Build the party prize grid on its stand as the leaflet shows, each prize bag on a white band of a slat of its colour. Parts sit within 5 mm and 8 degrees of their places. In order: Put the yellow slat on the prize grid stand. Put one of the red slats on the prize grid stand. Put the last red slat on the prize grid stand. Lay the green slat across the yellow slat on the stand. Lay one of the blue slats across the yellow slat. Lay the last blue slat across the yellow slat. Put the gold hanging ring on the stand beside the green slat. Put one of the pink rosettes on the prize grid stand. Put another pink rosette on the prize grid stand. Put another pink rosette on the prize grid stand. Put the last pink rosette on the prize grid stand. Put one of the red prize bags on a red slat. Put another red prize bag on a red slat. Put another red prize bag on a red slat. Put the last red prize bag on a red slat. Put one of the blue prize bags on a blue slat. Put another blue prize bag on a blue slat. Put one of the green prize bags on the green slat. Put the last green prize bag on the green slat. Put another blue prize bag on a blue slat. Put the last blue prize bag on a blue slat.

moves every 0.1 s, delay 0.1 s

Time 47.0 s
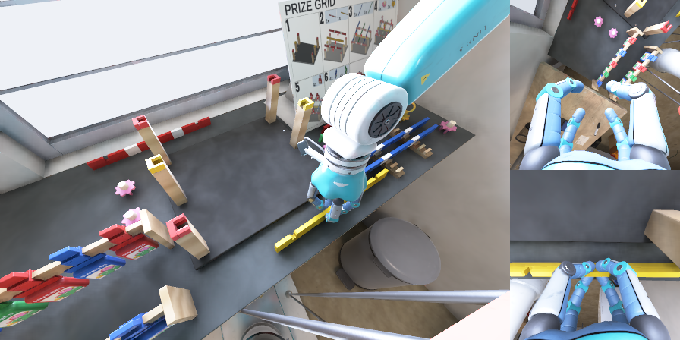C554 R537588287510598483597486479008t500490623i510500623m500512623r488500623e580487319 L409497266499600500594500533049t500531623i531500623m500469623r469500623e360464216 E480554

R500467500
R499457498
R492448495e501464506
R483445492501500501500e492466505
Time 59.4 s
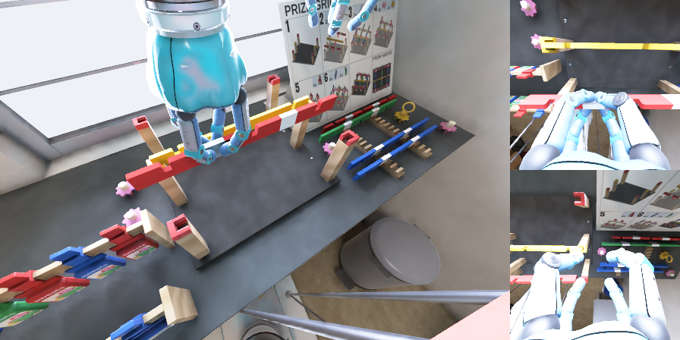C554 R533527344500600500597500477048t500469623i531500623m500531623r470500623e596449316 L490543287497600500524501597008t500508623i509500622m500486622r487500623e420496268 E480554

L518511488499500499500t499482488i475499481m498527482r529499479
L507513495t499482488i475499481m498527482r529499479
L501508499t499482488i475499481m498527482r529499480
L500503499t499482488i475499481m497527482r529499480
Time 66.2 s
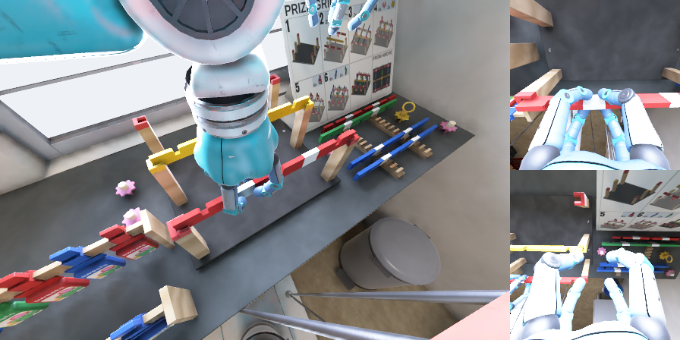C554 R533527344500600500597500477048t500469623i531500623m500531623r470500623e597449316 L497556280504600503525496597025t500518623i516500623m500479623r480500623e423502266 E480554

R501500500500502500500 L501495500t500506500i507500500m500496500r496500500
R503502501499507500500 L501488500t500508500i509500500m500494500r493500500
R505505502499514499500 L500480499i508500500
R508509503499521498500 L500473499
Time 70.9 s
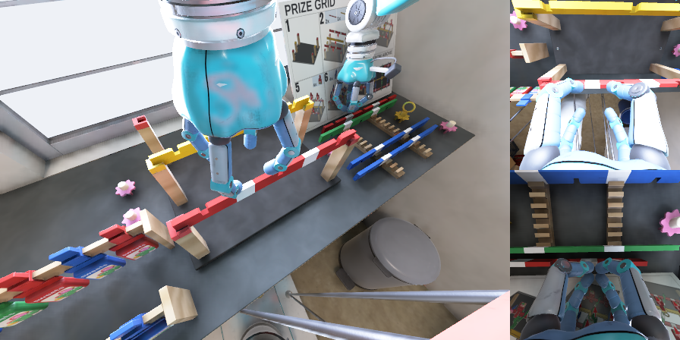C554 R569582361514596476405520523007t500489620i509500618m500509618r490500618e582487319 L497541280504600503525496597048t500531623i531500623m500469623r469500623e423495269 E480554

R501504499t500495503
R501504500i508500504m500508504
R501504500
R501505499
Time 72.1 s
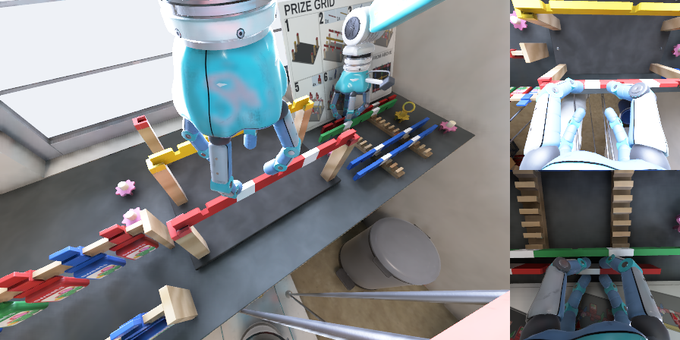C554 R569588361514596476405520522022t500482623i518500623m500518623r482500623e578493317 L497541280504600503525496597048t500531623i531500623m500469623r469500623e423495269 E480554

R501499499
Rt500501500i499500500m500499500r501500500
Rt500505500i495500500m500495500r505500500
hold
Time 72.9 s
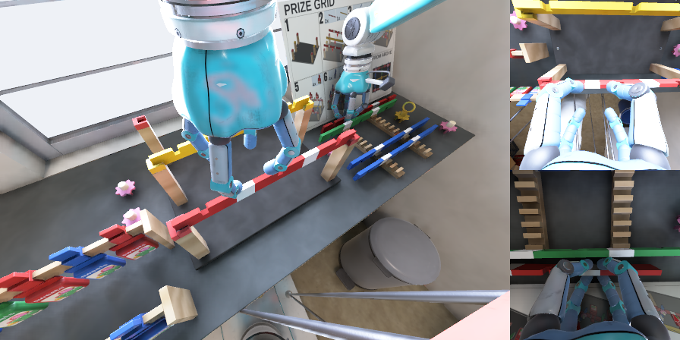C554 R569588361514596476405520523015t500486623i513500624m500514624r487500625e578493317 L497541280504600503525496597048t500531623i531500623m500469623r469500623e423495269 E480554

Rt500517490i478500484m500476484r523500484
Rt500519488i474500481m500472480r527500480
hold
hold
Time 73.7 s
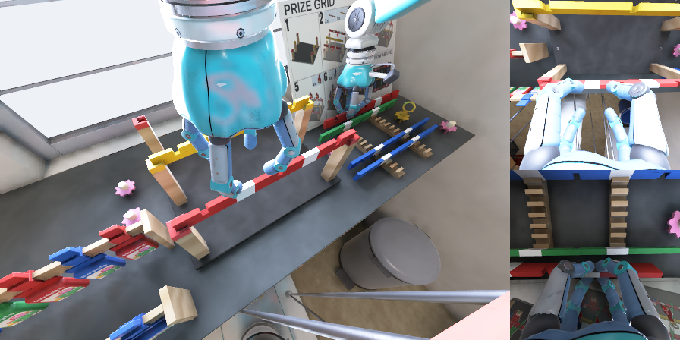C554 R569583360514596476405520522009t500490622i511500622m500512623r489500623e581489318 L497541280504600503525496597048t500531623i531500623m500469623r469500623e423495269 E480554

R500445499
R500440499e518452501
R500438499500499500500
R499437498499498501500
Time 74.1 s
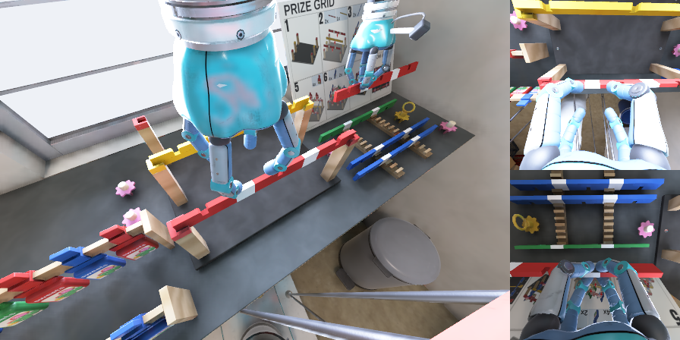C554 R569560361515596477405520523009t500490622i511500622m500512623r489500623e590470320 L497542280504600503525496597048t500531623i531500623m500469623r469500623e423496269 E480554

R497437498499496501500
R495438499499494502500
R491439498499490503500
R486440497499484504500
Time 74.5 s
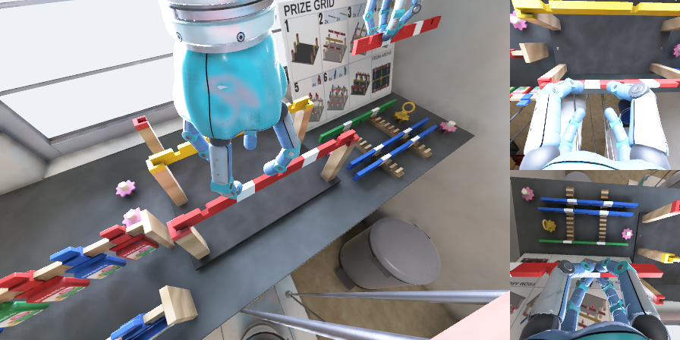C554 R567533360514596477403518515009t500490622i511500622m500512623r489500623e596453317 L497542280504600503525496597048t500531623i531500623m500469623r469500623e423496269 E480554

R479444496499475507500
R472450495498467509500t500516490i476500483r526500480
R466464494498460510500
R462479493498456511500e485492503
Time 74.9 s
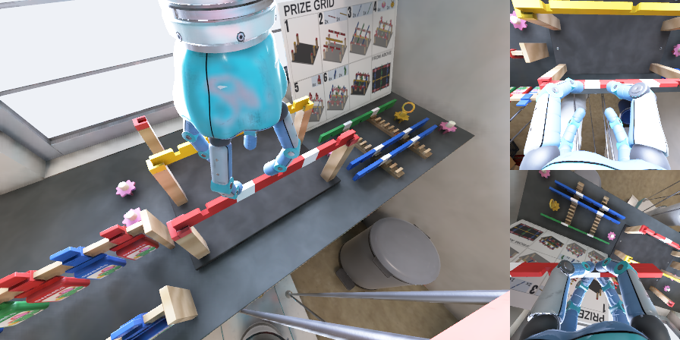C554 R557511359512597480403507475009t500490622i511500622m500512623r489500623e597443315 L497542280504600503525496597048t500531623i531500623m500469623r469500623e423496269 E480554

R460491493499454511500
R460498493499453510500
R461504493500453510500
R461509494500453510500
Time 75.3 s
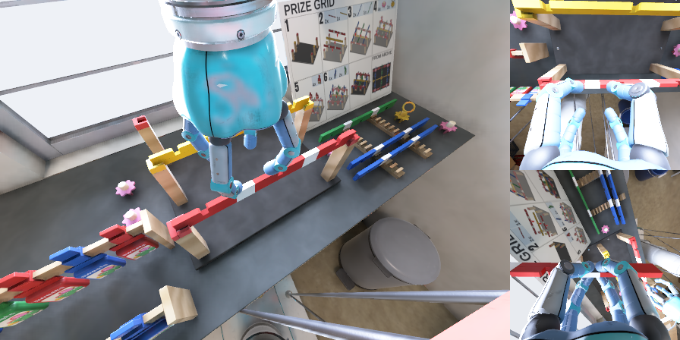C554 R539508357509598485443493418009t500490622i511500622m500512623r489500622e590441317 L497542280504600503525496597048t500531623i531500623m500469623r469500623e423495269 E480554

R461515493500453509500
R460520493501453508500
R460525493502453507500
R461530494502453507500
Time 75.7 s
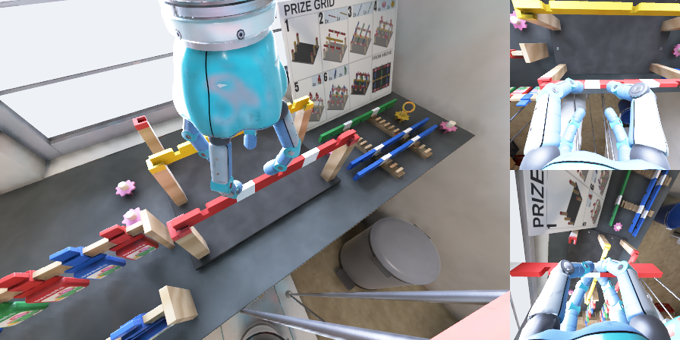C554 R522516354506599491510490401009t500489622i511500622m500512623r489500622e581447320 L497542280504600503525496597048t500531623i531500623m500469623r469500623e423495269 E480554

R461534494502452506500e469522506
R461536493502452506500e468523504
R461536493503453505500
R464535494503457504500
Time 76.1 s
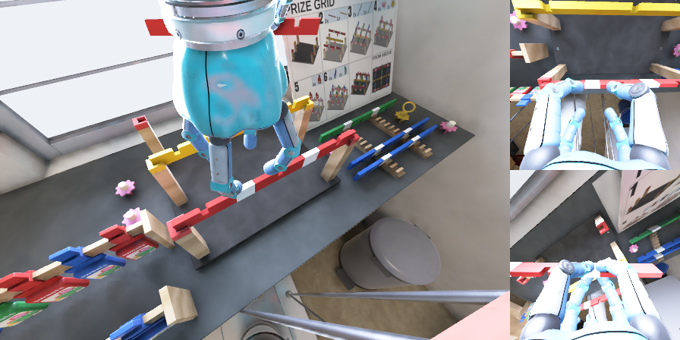C554 R504531352503600496574495433009t500490622i511500622m500512623r489500622e567456323 L497541280504600503525496597048t500531623i531500623m500469623r469500623e423495269 E480554

R470533495503464503500
R478530495502472502500
R488524497501484502500
R496517499501494501500
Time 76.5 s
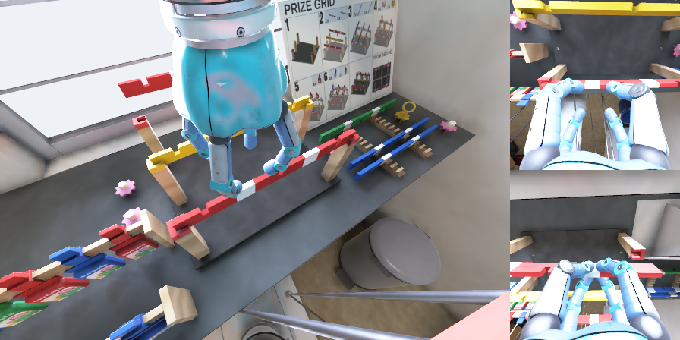C554 R492546350502600500597498476009t500490622i511500622m500512623r489500622e555467322 L497541280504600503525496597048t500531623i531500623m500469623r469500623e423495269 E480554

R500509500
R500502499
hold
R501499499
hold
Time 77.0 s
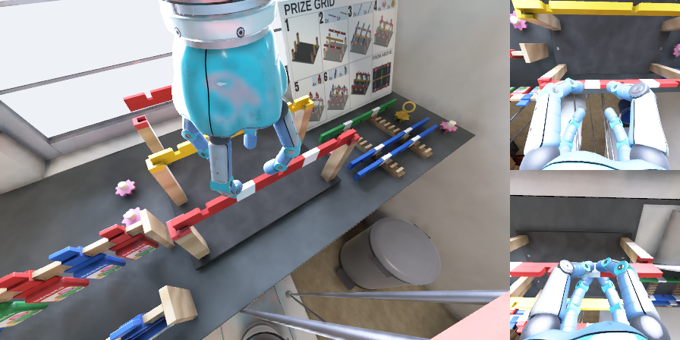C554 R492550350501600500598499478009t500490622i511500622m500512623r489500622e554471322 L497541280504600503525496597048t500531623i531500623m500469623r469500623e423495269 E480554

hold
R500498499
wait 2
R501500498
R502503497
R503504497501500500500
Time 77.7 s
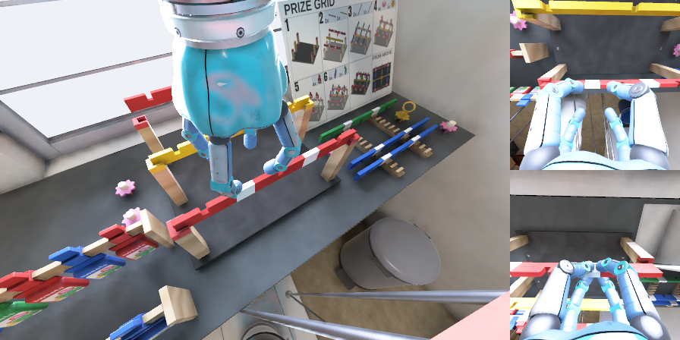C554 R492550350501600500597499478009t500490622i511500622m500512623r489500622e554471322 L497541280504600503525496597048t500531623i531500623m500469623r469500623e423495269 E480554

R503503498
R502503498501501500500
R502504498501501500500t500515491i476501484m499473480r527501480
R501504498
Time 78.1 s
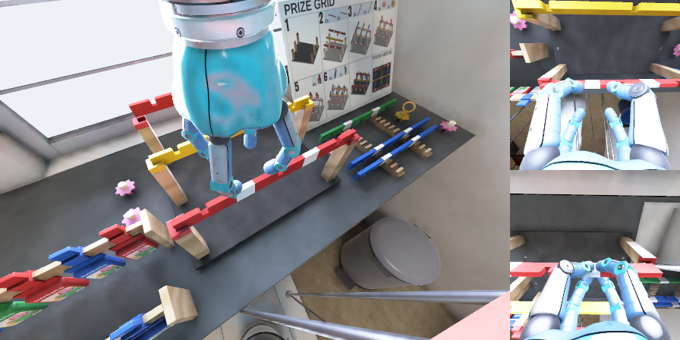C554 R493553350501600502597499477009t500489622i511500622m500512623r489500622e555471322 L497541280504600503525496597048t500531623i531500623m500469623r469500623e423495269 E480554

R501504499
R500504499
R500504499
R500504499
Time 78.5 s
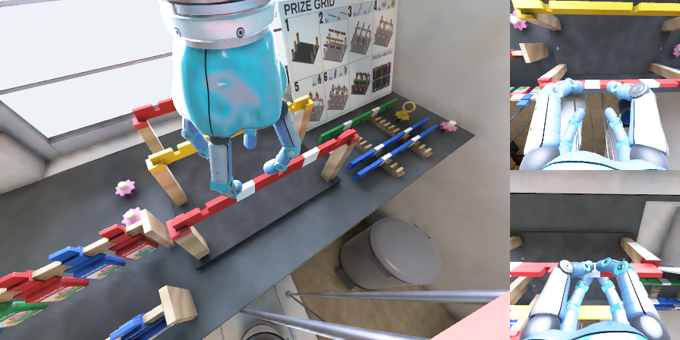C554 R493555349501600502597499477009t500489622i511500622m500512623r489500622e555473322 L497541280504600503525496597048t500531623i531500623m500469623r469500623e423495269 E480554

R500504500
R500504500
R501502499
R500498499
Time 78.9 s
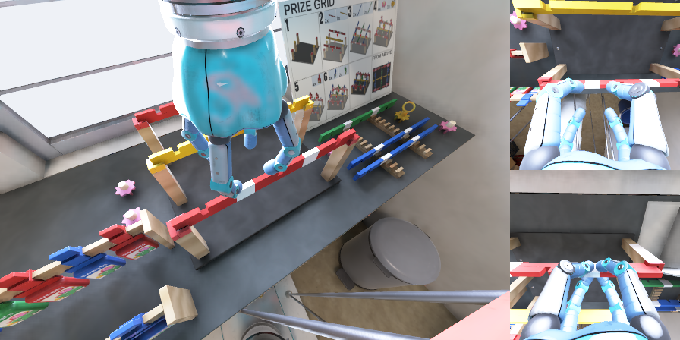C554 R493557350501600502597499477009t500489622i511500622m500512622r489500622e554474322 L497541280504600503525496597048t500531623i531500623m500469623r469500623e423495269 E480554

hold
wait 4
R501499499t500510494i484501490m499481488r519501488
R501500499t500502499i496500498m500495498r505500498
R501499499t500499500i501500500m500501500r499500500
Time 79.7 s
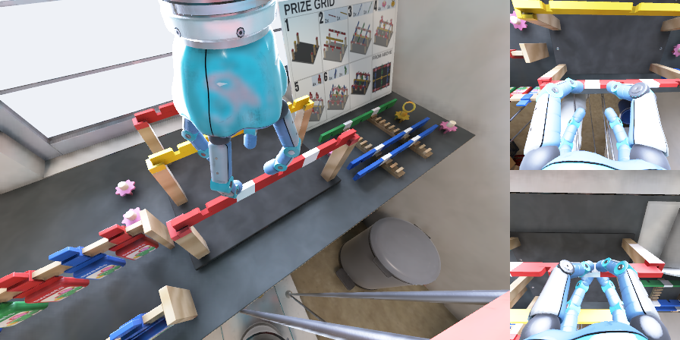C554 R493557349501600502597499477009t500489622i511500622m500512623r489500623e554474321 L497541280504600503525496597048t500531623i531500623m500469623r469500623e423495269 E480554

Rt500498500i502500500m500502500r498500500
Rt500497500i503500500m500503500r497500500
Rt500495500i506500500m500505500r494500500
Rt500491500i509500500m500509500r491500500
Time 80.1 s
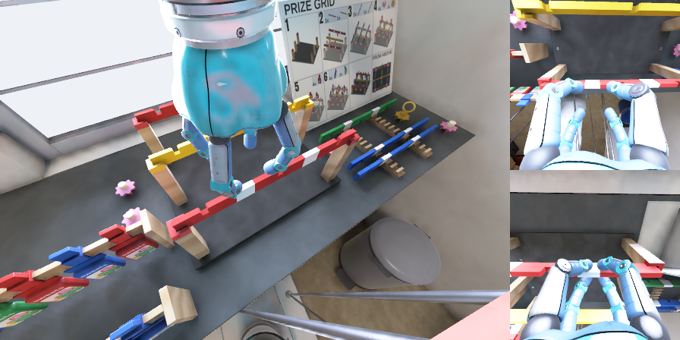C554 R493557349501600502597499477016t500486622i514500622m500515623r485500623e554474321 L497541280504600503525496597048t500531623i531500623m500469623r469500623e423495269 E480554

Rt500493501m500507500r493500500
Rt500496501m500504500r496500500
R500496500t500496501i505500501m500505500r495500500 L499498499
R500489499t500490500i511500501m500511500r489500500 L492497499500501500500
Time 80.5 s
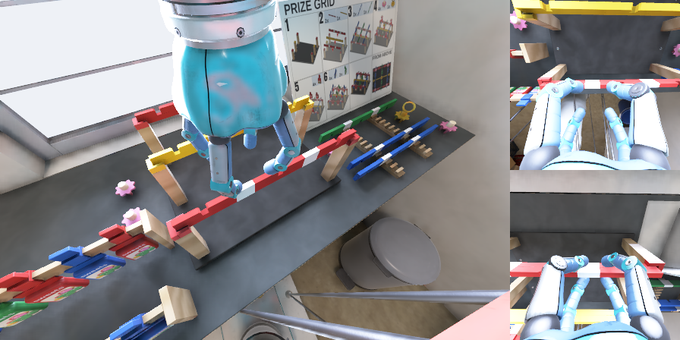C554 R493557349501600502597499477031t500478623i522500622m500522623r478500623e554474321 L497541280504600503525496597048t500531623i531500623m500469623r469500623e423495269 E480554

R500479499t500490500 L483496499500503500500
R500467499 L471494498500505501500
R504460499 L461493498500507501500
R522471500 L451491498500508501500
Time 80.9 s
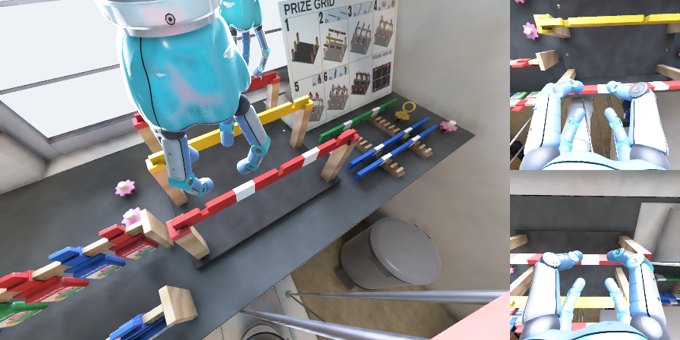C554 R493547349501600502597500477050t500468623i532500623m500532623r468500623e556469322 L487540280504600503530496595048t500531623i531500623m500469623r469500623e416494268 E480554

R542488500 L446490497499509501500
R555502500 L444489498499510501500
R559509500 L443489498500510501500
R559513500499500501500 L442489497500510501500
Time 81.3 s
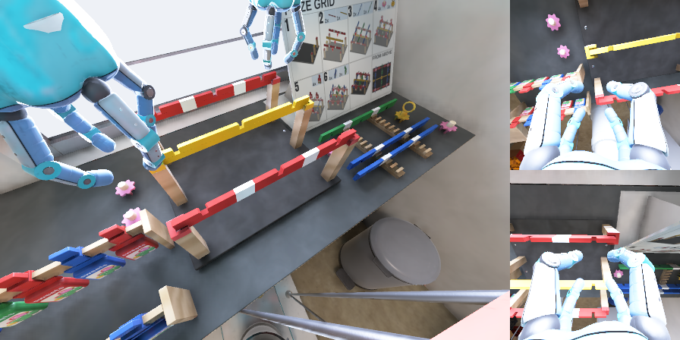C554 R512543350501600502597500477052t500468623i532500623m500532623r468500623e572463323 L463536280503600502543497590048t500531623i531500623m500469623r469500623e395489260 E480554

R559513500 L442489497499510501500
R559513500 L442489498499510501500
R559513500e541498487 L442489498500509501500
R558514500e539499485 L442490497500509501500
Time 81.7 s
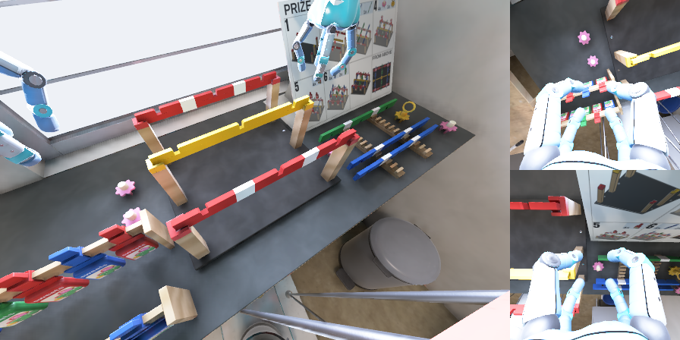C554 R538549350500600501597500477052t500468623i532500623m500533623r468500623e593463319 L438532279502600501556498583048t500531623i531500623m500469623r469500623e376481245 E480554

R557516501e535502484 L444489497500510501500
R552526501e527507486 L450491497499509501500
R543535501 L458492498499507501500
R528540501499501500500 L469494499500505501500
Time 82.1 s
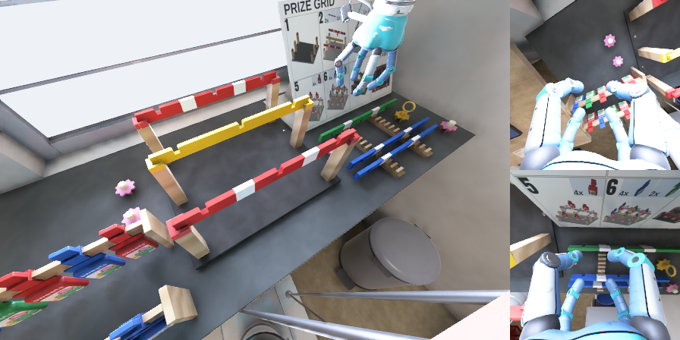C554 R561559350500600501597500477052t500468623i532500623m500533623r468500623e608464312 L415528279501600500566499575048t500531623i531500623m500469623r469500623e365473228 E480554

R515539501 L479495500500504501500
R505530500 L489497499
R501519499
R500509499
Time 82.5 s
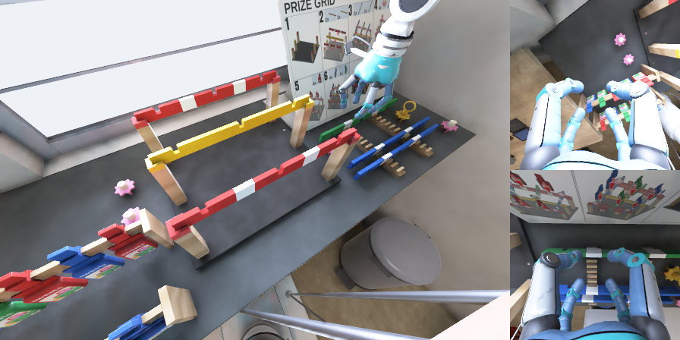C554 R567574350500600500597500477052t500468623i532500623m500533623r468500623e608473312 L407526279500600500570500571048t500531623i531500623m500469623r469500623e362470222 E480554

R500504499
hold
hold
hold
R500501500t500505500i494500500m500495500r505500500
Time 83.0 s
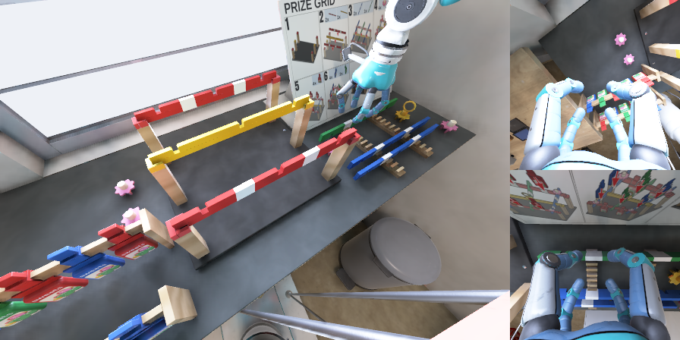C554 R567576350500600500597500477052t500468623i532500623m500533623r468500623e607475312 L408526279500600500570500572048t500531623i531500623m500469623r469500623e362470222 E480554

R499504500
R498508500t500505500i494500500r505500500
R499510500t500505500i494500500m500495500r505500500
R499512500t500505500i494500500m500495500r505500500
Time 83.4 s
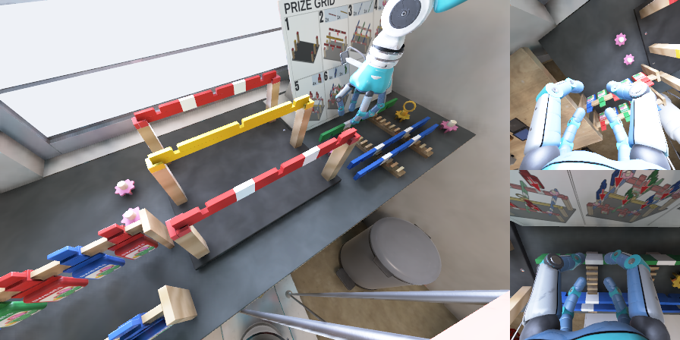C554 R566579351500600500597500477042t500473623i527500623m500528623r472500623e606476312 L408526279500600500570500572048t500531623i531500623m500469623r469500623e362470222 E480554

R500512500501500501500t500505500i494500500m500495500r505500500
R500510499t500505500i494500500m500495500r505500500
R500508499t500505500i494500500m500495500r505500500
R500506500t500505500i494500500m500495500r505500500
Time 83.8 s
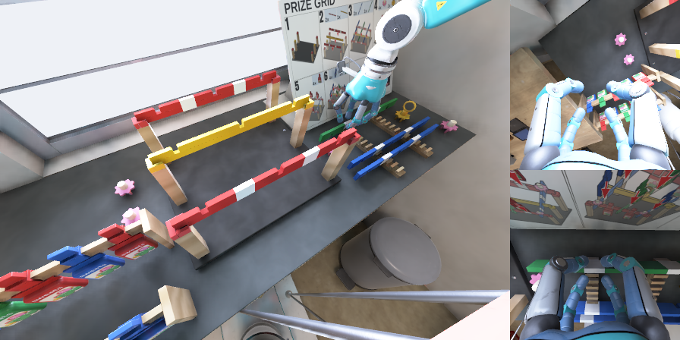C554 R566584351499600500597501477030t500479623i520500624m500522623r478500623e604480313 L408526279500600500570500572048t500531623i531500623m500469623r469500623e362470222 E480554

R500504500t500505500i494500500m500495500r505500500
Rt500505500i494500499m500495500r505500500
Rt500505500i494500499m500495500r505500500
Rt500505500i494500500m500495500r505500500
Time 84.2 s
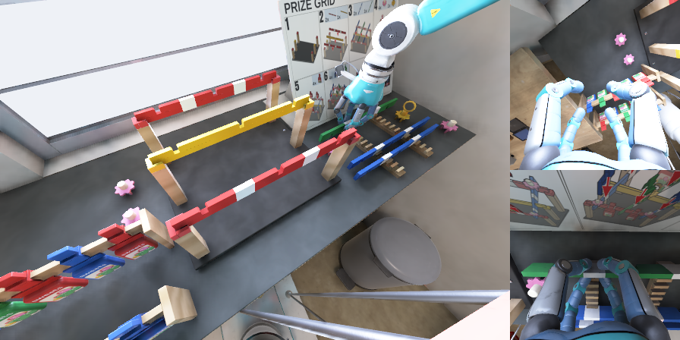C554 R566586351499600500597501477018t500486623i513500623m500517623r483500623e604482313 L408526279500600500570500572048t500531623i531500623m500469623r469500623e362470222 E480554

Rt500505500i499500500m500495500r506500500
Rt500501499i497500499m500498499r503500499
Rt500508495i487500492m500487493r513500493
Rt500515490i476500484m500477485r523500485
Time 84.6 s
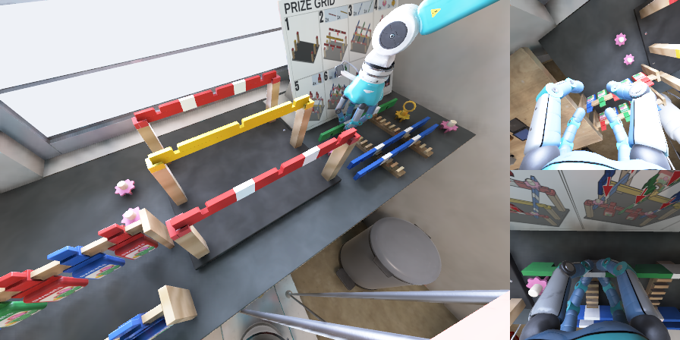C554 R566586351499600500597501477013t500488624i512500624m500515624r486500624e604482313 L408526279500600500570500572048t500531623i531500623m500469623r469500623e362470222 E480554

Rt500519487i472500479m500473481r528500480
Rt500518488r526500481
Rt500517489
R500497499
R500490499
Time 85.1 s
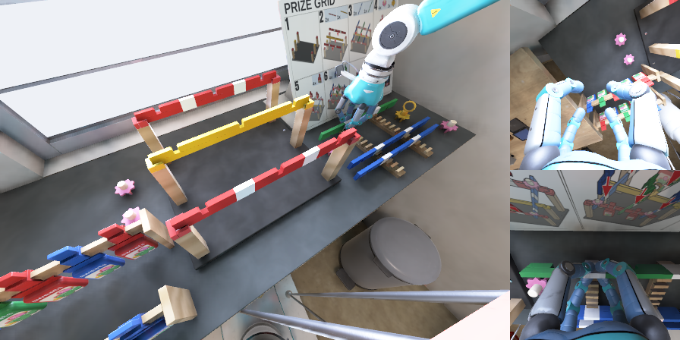C554 R566586351499600500597501477009t500490622i510500622m500513622r488500622e604482313 L408526279500600500570500572048t500531623i531500623m500469623r469500623e362470222 E480554

R501479499
R501465500
R500454499500499500500e510469499
R498445497500498500500
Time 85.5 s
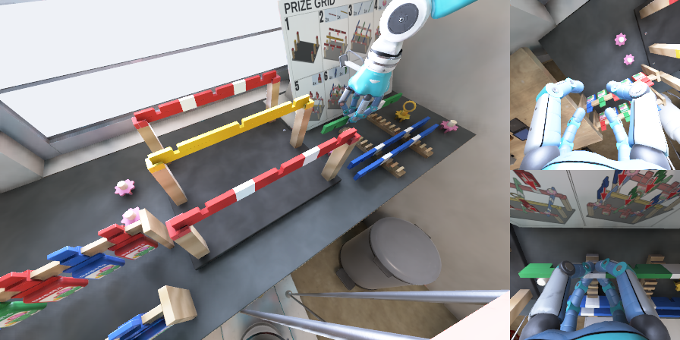C554 R566578351499600501597501477009t500490622i510500622m500513622r488500622e607476312 L408526279500600500570500572048t500531623i531500623m500469623r469500623e362470222 E480554

R495440493500497500500
R487443483499492499500
R479450473499487499500
R471463463500483500500
